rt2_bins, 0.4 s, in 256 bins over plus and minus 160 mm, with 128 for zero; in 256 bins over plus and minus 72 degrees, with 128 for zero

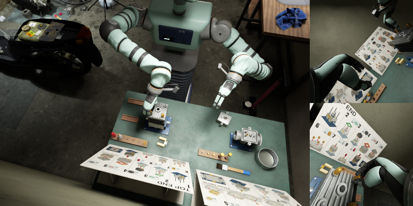R 596 -18 206, -1 1 -100, 93 -38 -1, 5, tips 12 30 105, 20 48 105, 6 47 105. L 508 260 242, 41 -13 -90, -86 26 -43, 37, tips 12 -14 105, 17 -64 105, 4 -64 106. Base. Camera 933 93 969, -45 -12 -89, -24 97 -1

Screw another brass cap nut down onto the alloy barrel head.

0 128 128 128 127 127 83 232 126 116 132 129 135 130 129 133 130 128 129 128 128 128 128 138 128 128 128 128 128 128 128 128 128 128 128 128
